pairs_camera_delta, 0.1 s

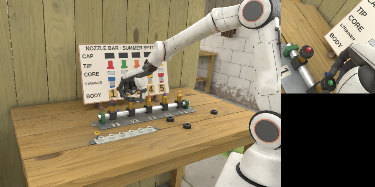R -45 38 1175, -6 95 32, -85 -21 48, 21, tips 24 37 155, 24 96 156, 9 61 105, -14 57 94, -30 55 84. Base. Camera 467, 5 -96 -29

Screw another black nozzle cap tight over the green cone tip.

position x=+0 y=+0 z=+0 rotation rx=-0.1 ry=-10.1 rz=-2.8 thumb thumb_x=-1 thumb_y=-1 thumb_z=+0 index index_x=+0 index_y=+0 index_z=+0 middle middle_x=+0 middle_y=+0 middle_z=+0 ring ring_x=+0 ring_y=+0 ring_z=-1 little little_x=+0 little_y=+0 little_z=+0 | base forward=+0 left=+0 turn_left=+0.0
